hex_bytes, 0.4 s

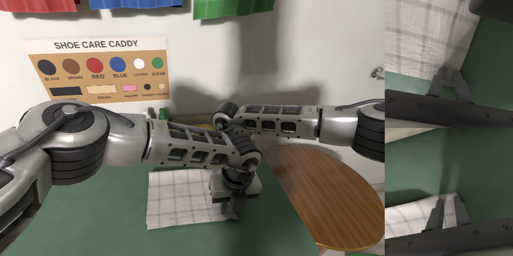R 87 470 395, 0 100 1, 99 0 13, 22. L 98 469 266, 0 100 1, 99 0 12, 22. Base. Head -10 37. Camera 1264, 0 60 80, 100 0 0

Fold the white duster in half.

8067FD8007F67F7803DF48008037FF7FF807800DDA800800800800800
